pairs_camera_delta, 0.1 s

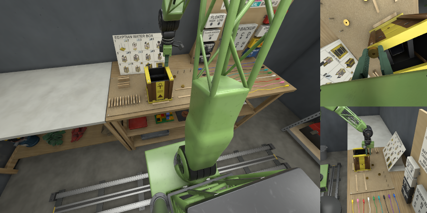R 41 -276 711, 0 59 81, -3 81 -59, 24. Camera 599, 0 -59 -81

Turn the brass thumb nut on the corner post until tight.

position x=-1 y=+0 z=+0 rotation rx=+0.0 ry=+12.2 rz=+16.6 grip=-10
